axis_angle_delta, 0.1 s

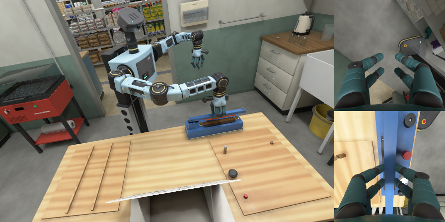R 599 -95 134, -2 1 -100, -52 86 2, 15, tips 19 -15 130, 19 17 130, -19 16 131, -19 -15 131. L 364 341 233, 0 0 -100, -26 -97 0, 24, tips 18 20 131, 19 -20 131, -19 -19 131, -19 20 131. Base. Camera 727 -879 770, -41 69 -60, 90 41 -14

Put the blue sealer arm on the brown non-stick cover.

right position: 0.1 -0.1 -0.3; rotation: 0.63 0.51 0.58 0.9; gripper: 0.1; thumb: 0.0 2.2 -1.1; index: 0.0 -3.6 -2.3; middle: 0.0 -3.7 -2.5; ring: 0.0 3.6 -2.3
left position: 0.0 0.0 0.0; gripper: 2.3; index: 0.0 0.0 0.0; middle: 0.0 0.0 0.0; ring: 0.0 -0.1 0.0
base: 0.0 0.0 0.0
